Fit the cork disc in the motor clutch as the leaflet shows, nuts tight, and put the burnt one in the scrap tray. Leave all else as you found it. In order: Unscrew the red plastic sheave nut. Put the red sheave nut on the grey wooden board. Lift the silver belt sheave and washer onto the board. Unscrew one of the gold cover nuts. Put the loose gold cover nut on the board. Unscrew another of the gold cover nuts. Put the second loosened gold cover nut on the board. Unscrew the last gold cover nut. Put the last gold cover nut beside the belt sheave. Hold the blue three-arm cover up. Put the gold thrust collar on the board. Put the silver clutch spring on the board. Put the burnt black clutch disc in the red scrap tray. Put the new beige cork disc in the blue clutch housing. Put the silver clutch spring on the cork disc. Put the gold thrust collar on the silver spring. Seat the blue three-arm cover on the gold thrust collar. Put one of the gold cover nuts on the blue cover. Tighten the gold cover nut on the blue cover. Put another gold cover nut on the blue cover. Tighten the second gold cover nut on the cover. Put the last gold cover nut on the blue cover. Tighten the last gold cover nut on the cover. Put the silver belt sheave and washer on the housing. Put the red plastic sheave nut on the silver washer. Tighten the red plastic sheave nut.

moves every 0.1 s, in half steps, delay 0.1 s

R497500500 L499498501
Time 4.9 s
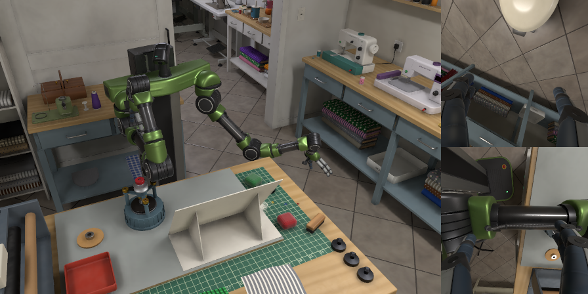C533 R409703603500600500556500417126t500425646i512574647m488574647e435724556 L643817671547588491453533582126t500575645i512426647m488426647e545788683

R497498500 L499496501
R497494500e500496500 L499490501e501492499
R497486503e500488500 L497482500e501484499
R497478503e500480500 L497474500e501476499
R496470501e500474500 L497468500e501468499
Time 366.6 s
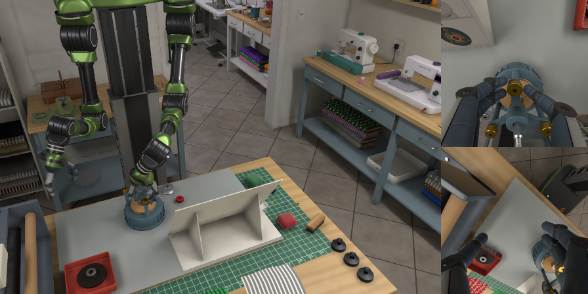C533 R347724526500600501538499592090t500446646i512553646m488553647e355705620 L425741524501600501405501468028t500524645i512479646m488479647e450682614

L500498500497368500500t500495500i500504500m500505500
L500498500497374500500t500495500i500504500m500505500
L500498500497412500500t500499500i500499500m500501500
L501498501497464500500t500496498i500502499m500503499
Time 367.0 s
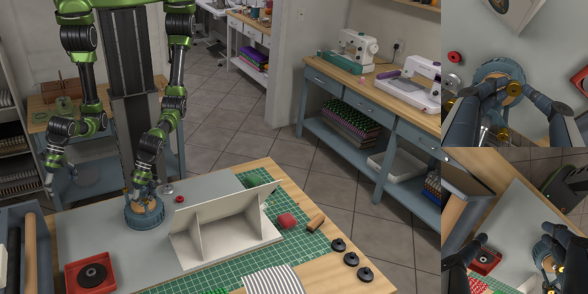C533 R347724526500600501538499592090t500446646i512553646m488553647e355705620 L425741523500600501457501410020t500519646i512482646m488483647e447690624

L501498504499534499500t500492497i500506498m500506498
L501500504500588497500t500494498i500505499m500505498
L501498504500620500500t500496499i500502500
L501498504500634500500t500494498i500502500
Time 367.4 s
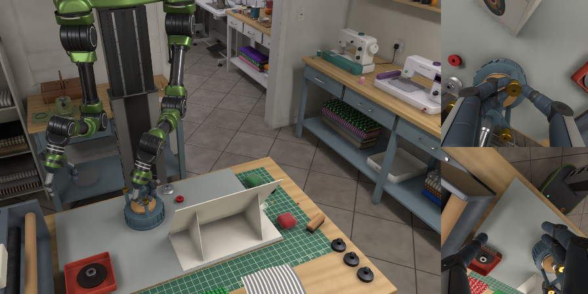C533 R347724526500600501538499592090t500446646i512553646m488553647e355705620 L425741524501600501437501422017t500518645i512484646m488484646e447690624

L501498504500636503500t500493498i500503499m500504499
L500498506500638503500t500491497i500504499m500505499
L500498506503636503500i500505498m500506498
L501498507503630503500t500493497i500504498m500505498
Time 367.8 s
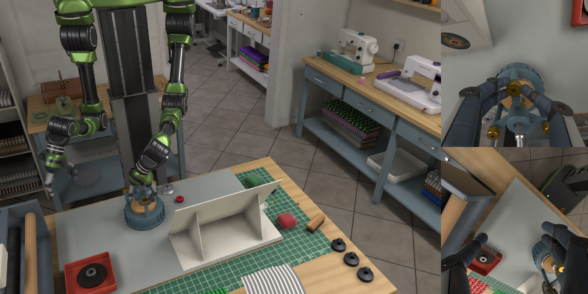C533 R347724526500600501538499592090t500446646i512553646m488553647e355705620 L425741524502600499400501494016t500518645i512485646m488484646e449682613

L501496507503588503500t500498499i500501499m500502499
L503496506501536501500t500501500i500499500m500499500
L501498504500466500500t500502500i500498500m500498500
L501498504500412500500t500503500i500496500m500496500
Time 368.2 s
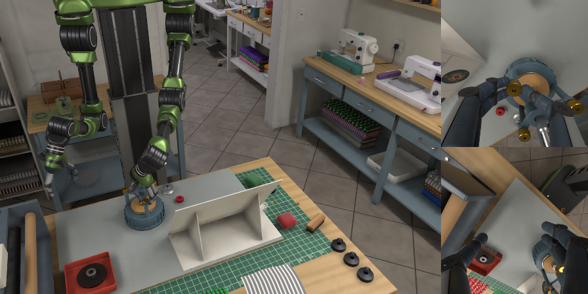C533 R347724526500600501538499592090t500446646i512553646m488553647e355705620 L425741524501600500408501538019t500519645i512484645m488484646e449671603

L501498504499380501500t500503500m500496500
L501496501499370501500t500503500
L500498500499368501500t500501500i500498500m500497500
L499498501499368501500t500497501i500502501m500503501
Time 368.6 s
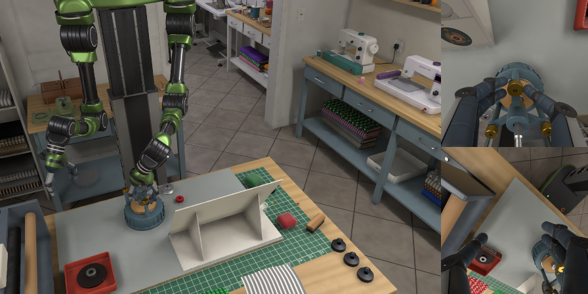C533 R348724526500600501538499592090t500446646i512553646m488553647e355705620 L425741524501600501405501468026t500523645i512480645m488480646e450682614

L499498501499368501500
L500498500497374500500t500496500i500503501m500504500
L500496500496412501500t500500499i500504500m500504500
L501498501496464498500t500496499i500502499m500503499
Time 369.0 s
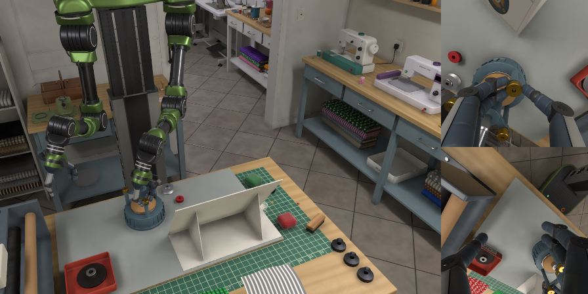C533 R347724526500600501538499592090t500446646i512553646m488553647e355705620 L425741523500600501457501410020t500520645i512482647m488482647e447689624

L501498504499534499500t500493498i500504498m500506498
L501500504500588497500t500489497i500507498m500509497
L500500503500620500500t500489496i500507498
L498498504500632500500t500489496m500508497
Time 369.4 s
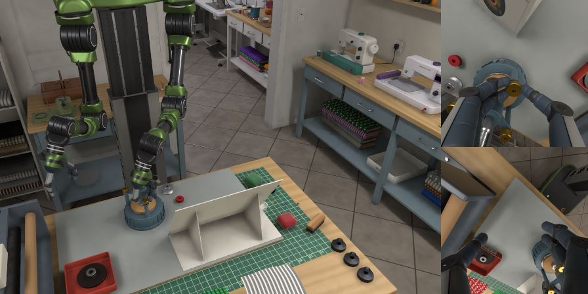C533 R347724526500600501538499592090t500446646i512553646m488553647e355705620 L425741523501600500437501422016t500518645i512485646m488485646e447690624

L500498506500636503500t500489496
L500498506500638503500
L501498507503638503500
L501498507503628503500t500492497i500505498m500506498
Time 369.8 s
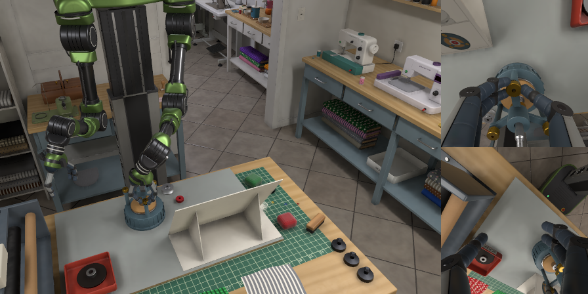C533 R347724526500600501538499592090t500446646i512553646m488553647e355705620 L425741524501600499400501494016t500517645i512485646m488485646e449682613

L501496507503588503500t500497499i500502499m500502499
L503498506501534501500t500501500i500499500m500499500
L501498504500466500500t500502500i500498500m500498500
L501498504500412500500t500503500i500497500m500497500
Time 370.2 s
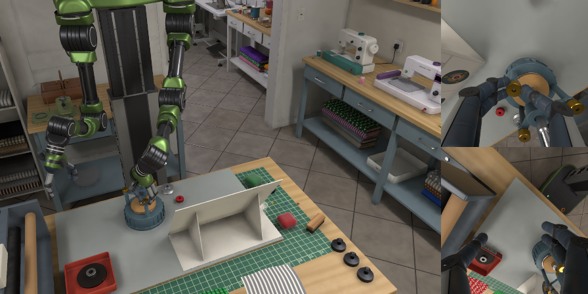C533 R347724526500600501538499592090t500446646i512553646m488553647e355705620 L425741524500600499407500538018t500519645i512484646m488484646e449671603

L501498504500380500500t500503500i500496500m500496500
L501498501499370501500t500503500
L500498500499368501500
L499498501499368501500t500497501i500503501m500504500
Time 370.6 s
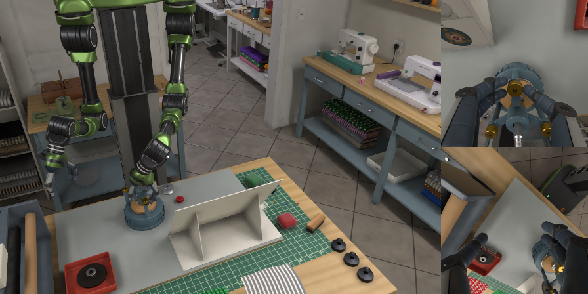C533 R348724526500600501538499592090t500446646i512553646m488553647e355705620 L425741524501600500405501468026t500523645i512480646m488480646e450682614

L499498501499366501500
L501496501497374500500t500496500m500505500
L500496500496414501500t500499500i500501500m500501500
L500496500496458498500t500496498i500502499m500502499
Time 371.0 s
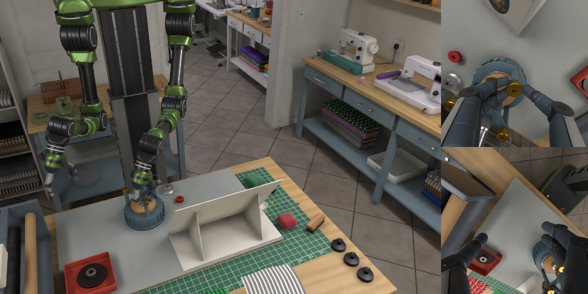C533 R347724526500600501538499592090t500446646i512553646m488553647e355705620 L425741524500600501457501410020t500520646i512483647m488483647e447690624

Lt500492497i500505498m500505498
L501498501499496499500t500495498i500504498m500504498
Lt500495498i500504498m500505498
L503498503500500500500t500495498i500505498m500506498
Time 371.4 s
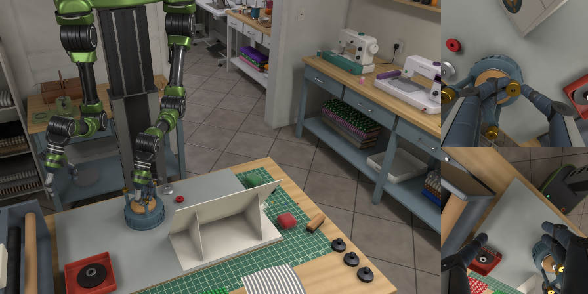C533 R347724526500600501538499592090t500446646i512553646m488553647e355705620 L425741523500600500467500406017t500518644i512484646m488483646e446690625

L501498504500508500500t500493498i500506498m500507498
L501498504500548500500t500491497i500508498m500509497
L501498504500590500500t500490496i500508497m500509497
L501498504500620500500t500489496i500509497m500509497
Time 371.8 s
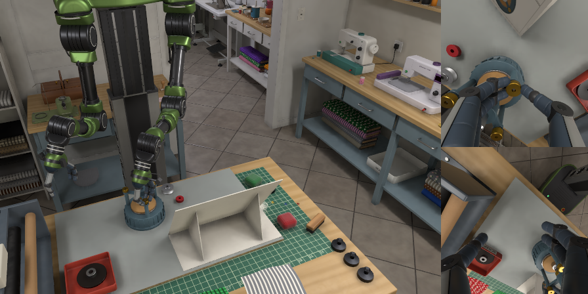C533 R347724526500600501538499592090t500446646i512553646m488553647e355705620 L425741523501600500452500412016t500518644i512485646m488484646e447690625

L500498506500632500500t500487495i500509497m500510497
L500498506501636501500t500485494i500510496m500511496
L500498506501636501500i500510496
L501498504503636503500
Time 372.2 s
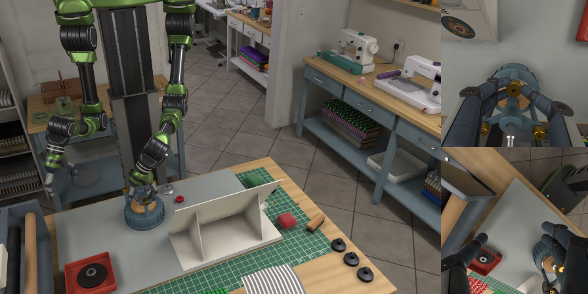C533 R347724526500600501538499592090t500446646i512553646m488553647e355705620 L425741524502600500404502473015t500517644i512485646m488485646e449685617

L501498507503628503500t500489496i500508497m500508497
L501496507503588503500t500496499i500503499m500503499
L503496506501534501500t500501500i500499500m500499500
L501498504500466500500t500502500i500498500m500498500
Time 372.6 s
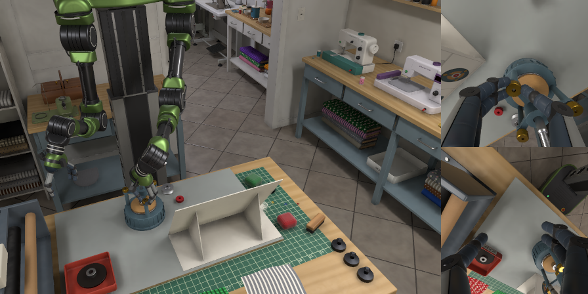C533 R347724526500600501538499592090t500446646i512553646m488553647e355705620 L425741524500600500408500539016t500518644i512485646m488485646e449671603

L501498504500412500500t500503500i500497500m500497500
L501498504500380500500t500503500i500497500m500497500
L501498504499370501500i500497500
L501498501499368501500m500498500
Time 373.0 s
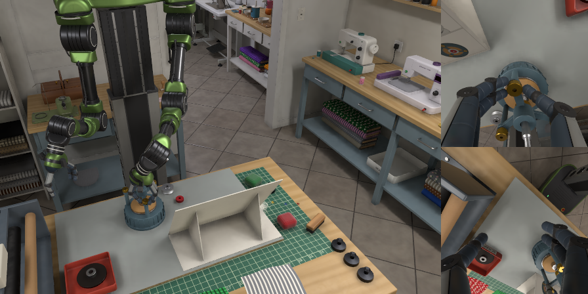C533 R347724526500600501538499592090t500446646i512553646m488553647e355705620 L425741524501600500401501488023t500522645i512482646m488481646e450679610

L500498500499368501500t500498501i500503501m500503501
L500498500497368500500t500497501i500503501
L500498500497374500500t500496500i500504500m500504500
L499496501496412501500t500499500i500501500m500501500
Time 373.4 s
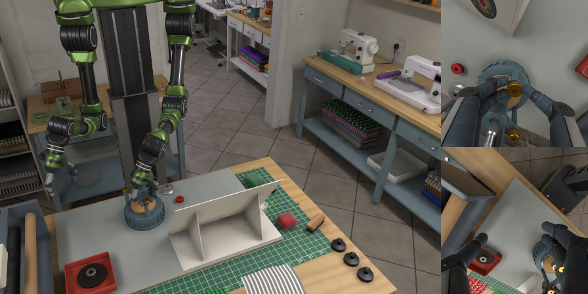C533 R347724526500600501538499592090t500446646i512553646m488553647e355705620 L425741524500600501441501419021t500521646i512483647m488483647e448688622

L500498500497464500500t500495498i500503498m500504498
L500498503499530499500t500489496i500508497m500509497
L501500504500584497500t500487495i500511496m500511496
L501498504500614500500t500491496i500508497m500508497
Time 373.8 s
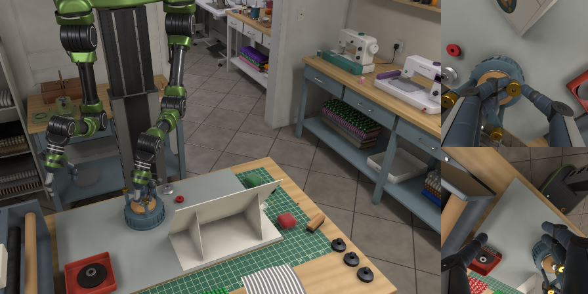C533 R347724526500600501538499592090t500446646i512553646m488553647e355705620 L425741523500600500453501412016t500518645i512485646m488485646e447690625

L498498504499626501500t500489496m500508497
L500498506500630503500t500487495i500508497m500510496
L501496504500630503500t500486494i500511496
L503496500501630501500
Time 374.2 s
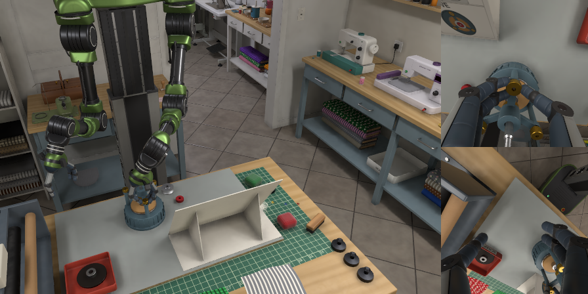C533 R347724526500600501538499592090t500446646i512553646m488553647e355705620 L425741524501600500405501468015t500518644i512484646m488488645e449685618

L503496500500622503500i500514495m500506498
L501496499500586503500t500487495
L501494499500544503500
hold
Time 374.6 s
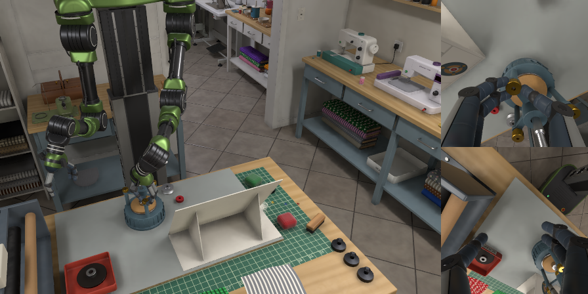C533 R347724526500600501538499592090t500446646i512553646m488553647e355705620 L425742525500600500405500531013t500517644i512483646m488490645e449674605

Li500516494m500502499
L500496497500502500500
hold
hold
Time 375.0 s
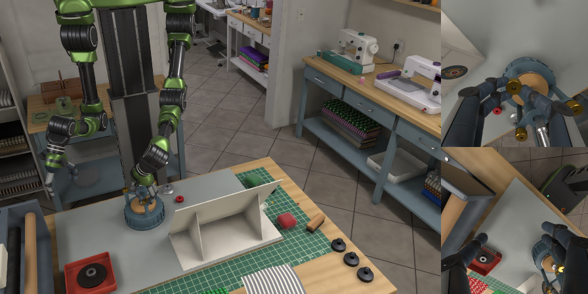C533 R347724526500600501538499592090t500446646i512553646m488553647e355705620 L425741525500600500406500534013t500517644i512483646m488490644e449672604

L500494497500498500500t500490497i500512496m500501500
L500496497500496500500t500497499i500504499
L500496497500494500500t500501500i500499500m500499500
L500492497497494500500t500502500i500498500m500498500
L499478499t500503500i500497500m500496500
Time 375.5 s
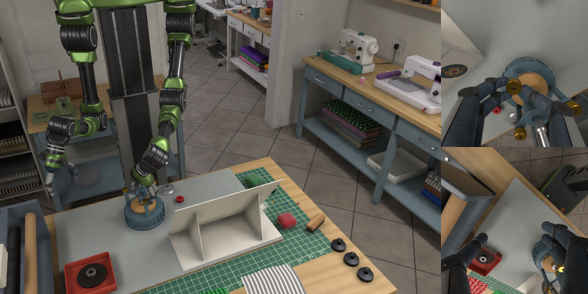C533 R347724526500600501538499592090t500446646i512553646m488553647e355705620 L425741525500600501405500532015t500518644i512482647m488490645e449672604

L499458499t500499500i500501500m500500499
L497434506t500504500i500496500m500496500
L494420520t500514501i500487500m500482501
L490420542501502499500t500523501i500479500m500473502
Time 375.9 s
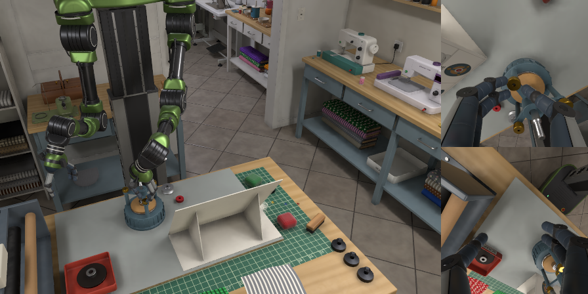C533 R347724526500600501538499592090t500446646i512553646m488553647e355705620 L425735524500600499405500531020t500520644i512480647m488487645e449674605

L486434567t500519501i500481500m500476501
L486460591501502499500
L491488611m500493500
L501518619501502499500t500502500
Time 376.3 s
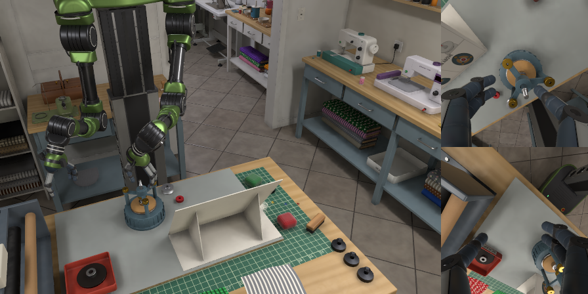C533 R347724526500600501538499592090t500446646i512553646m488553647e355705620 L422723534501600499405501532065t500542646i512459647m488460646e448682614

L509538619501502499500
L518554614500502497500m500499500
L525562607
L534570599501502499500
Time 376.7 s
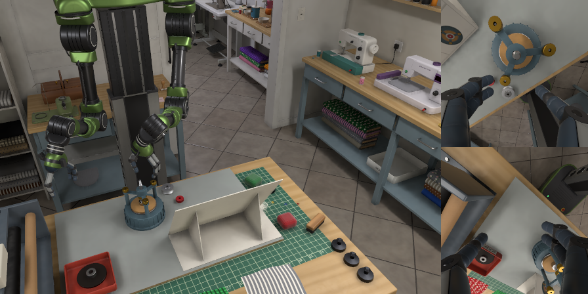C533 R347724526500600501538499592090t500446646i512553646m488553647e355705620 L423728554502600499406502533069t500544646i512458647m488458647e449695632

L542574592501502499500
L546580585
L549586577499502499500
L547590566
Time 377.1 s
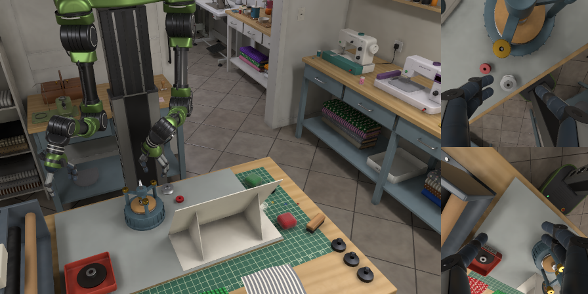C533 R347724526500600501538499592090t500446646i512553646m488553647e355705620 L429742571503600499406503534069t500544646i512458647m488457647e453702650

L543590553
L530576535
L516556518501502499500
L505534506
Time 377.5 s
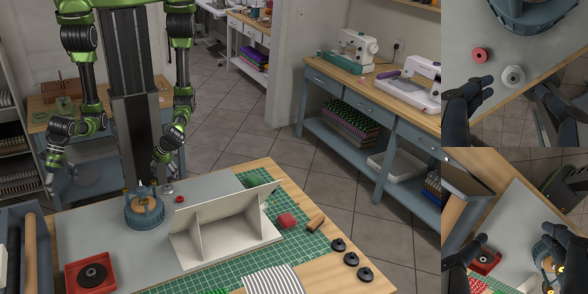C533 R347724526500600501538499592090t500446646i512553646m488553647e355705620 L437758581503600499406503534069t500544646i512458647m488457647e455704662

hold
L500506503
hold
hold
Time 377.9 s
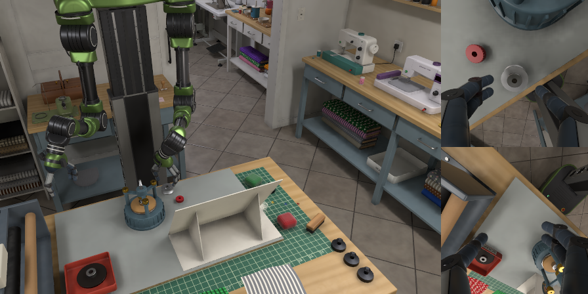C533 R347724526500600501538499592090t500446646i512553646m488553647e355705620 L437762581503600499406503535069t500544646i512458647m488457647e455704662

hold
hold
L501514501
L500530503
L500544503
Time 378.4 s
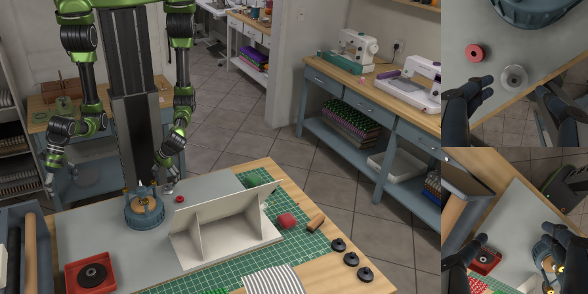C533 R347724526500600501538499592090t500446646i512553646m488553647e355705620 L437763581503600499406503535069t500544646i512458647m488457647e455704662

L500548503
L501542501
L501532501t500496500i500504500m500504500
L501520501t500488500i500512500m500512500
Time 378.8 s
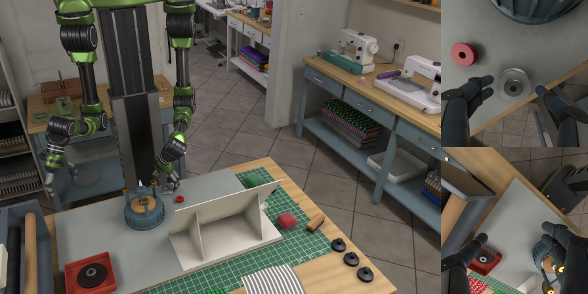C533 R347724526500600501538499592090t500446646i512553646m488553647e355705620 L437771582503600499406503535069t500544646i512458647m488457647e455704662

L500510503t500488500i500512500m500512500
Lt500488500i500512500m500512500
L500500503t500495500i500503500m500504500
Lt500495499i500504499m500503499
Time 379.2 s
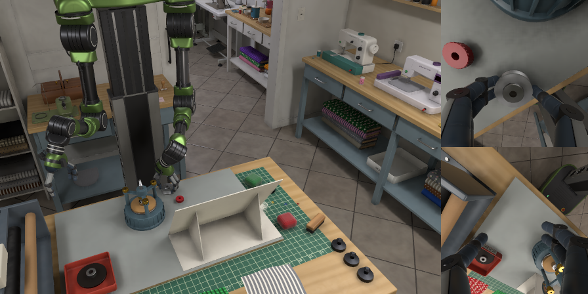C533 R347724526500600501538499592090t500446646i512553646m488553647e355705620 L437774581503600499406503535047t500533646i512469647m488469647e455704661

Lt500489497i500509498m500507498
Lt500483495i500513497m500512497
L501496501
L501478501499496499500t500484496i500514497m500513498
L500454500499494499500m500513497
L497420497499488501500
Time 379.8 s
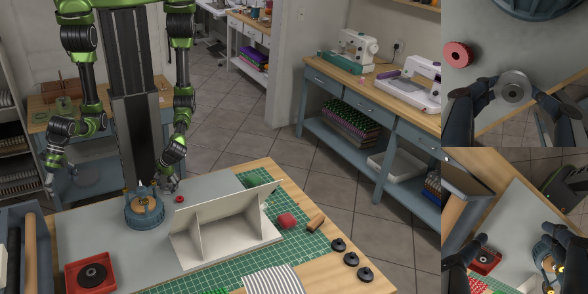C533 R347724526500600501538499592090t500446646i512553646m488553647e355705620 L438773581503600499406504534042t500529645i512470646m488471646e455704662

L493396493500482500500
L489382483500476500500
L484378471500474500500
L480382458500474500500
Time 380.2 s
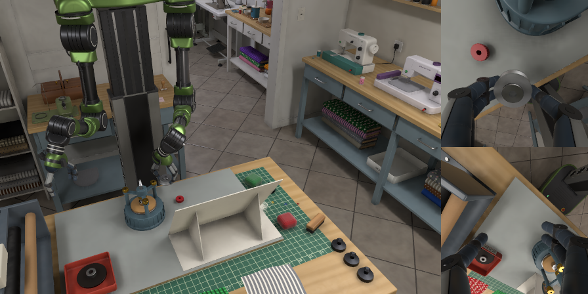C533 R347724526500600501538499592090t500446646i512553646m488553647e355705620 L437757580504600499403504525042t500529645i512470646m488471646e455704662

L477386448500474500500
L470396438500474500500
L463402428500474500500
L458412419500474500500
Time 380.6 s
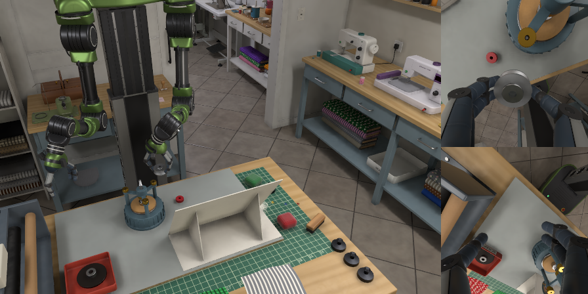C533 R347724526500600501538499592090t500446646i512553646m488553647e355705620 L433736570504600499400504509042t500529645i512470646m488471646e454703653

L457422412500474500500
L454434406499474501500
L454444403499476501500
L460460415499480501500
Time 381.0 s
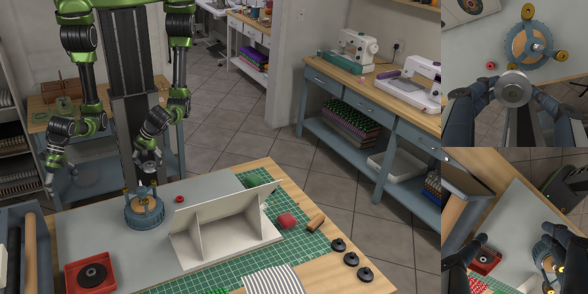C533 R347724526500600501538499592090t500446646i512553646m488553647e355705620 L425722554504600501400504492042t500529645i512470646m488471646e450696636

L467476432499484501500
L480496458497488500500
L489508480
L497510494
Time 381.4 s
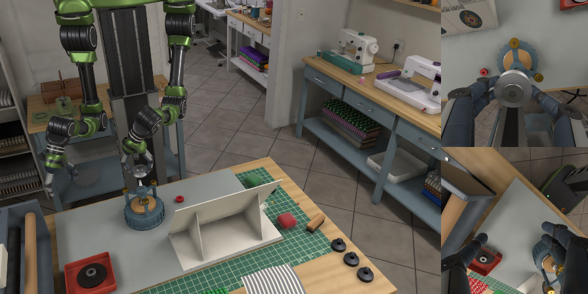C533 R347724526500600501538499592090t500446646i512553646m488553647e355705620 L419717541504600501402504481042t500529645i512470646m488471646e447690624

L500506500
hold
hold
hold
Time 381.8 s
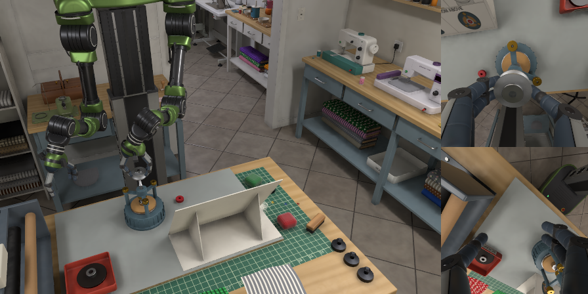C533 R347724526500600501538499592090t500446646i512553646m488553647e355705620 L418719540504600500402504480042t500529645i512470646m488471646e447690624

L500498503
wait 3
L503512503
L503526503501498501500
L501534504
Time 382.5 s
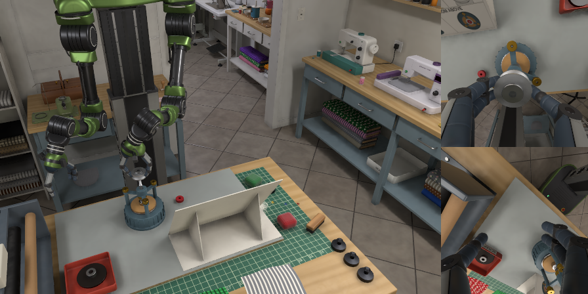C533 R347724526500600501538499592090t500446646i512553646m488553647e355705620 L418720539504600500402504480042t500529645i512470646m488471646e447690624

L501532504
L500534503
L500536503
L500538503
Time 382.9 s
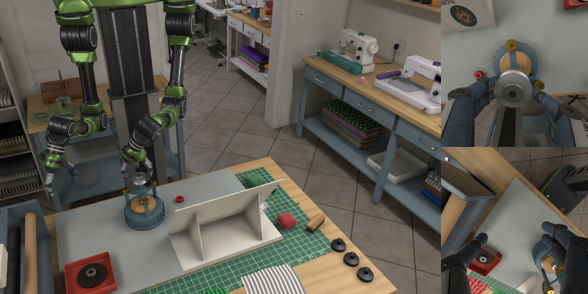C533 R347724526500600501538499592090t500446646i512553646m488553647e355705620 L418726539503600501402503479042t500529645i512470646m488471646e447691626

L501536504
L503532503
L503526503t500489498i500511498m500510498
L503516503499498499500t500496499i500504499m500503499
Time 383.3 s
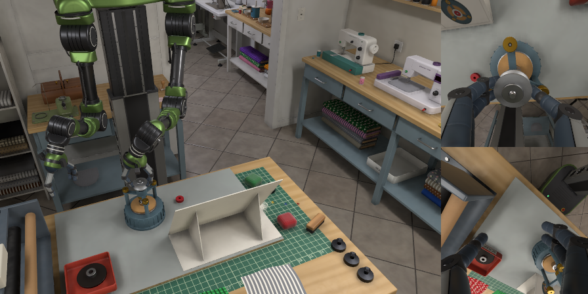C533 R347724526500600501538499592090t500446646i512553646m488553647e355705620 L418733539503600501402503479042t500529645i512470646m488471646e447692627

L500506503499496499500t500501500i500499500m500499500
L500500503t500502500i500498500m500498500
Lt500503500i500497500m500497500
Lt500504500i500496500m500496500
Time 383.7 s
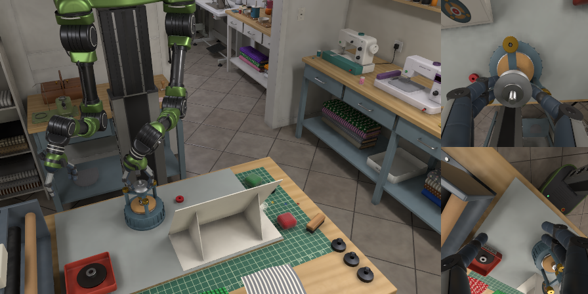C533 R347724526500600501538499592090t500446646i512553646m488553647e355705620 L418735539504600501403504478045t500531645i512469647m488469646e447692628

Lt500512500i500489500m500488500
Lm500490500
L501496504i500494500
L501480504t500502500m500498500
